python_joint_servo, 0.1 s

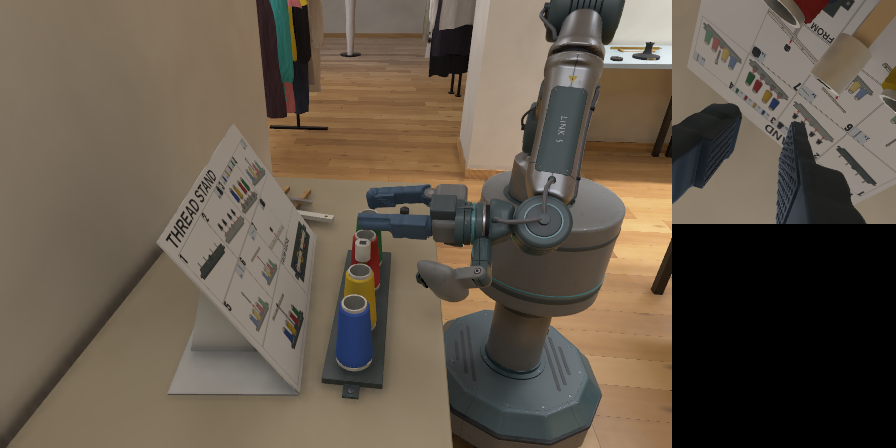R joints -74 38 100 -93 81 116, 430 511 190, 99 -13 -9, 9 92 -37, 31. Torso joints 22. Base. Camera 378 1143 558, 14 -85 -51, -99 -15 -2
arm.servo_j([-1.294, 0.659, 1.739, -1.617, 1.406, 2.018])
arm.gripper.move(0.031)
torso.move(0.022)
base.move(0.000, 0.000, 0.000)

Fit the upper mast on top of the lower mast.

arm.servo_j([-1.286, 0.651, 1.699, -1.533, 1.414, 1.797])
